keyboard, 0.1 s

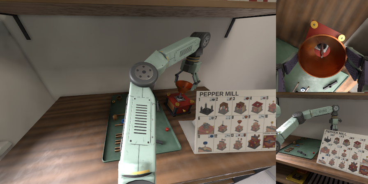R 291 290 505, 0 100 0, 62 0 -78, 103. Base. Camera 496, 0 57 82, 100 0 0

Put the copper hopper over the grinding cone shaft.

> f13 x8
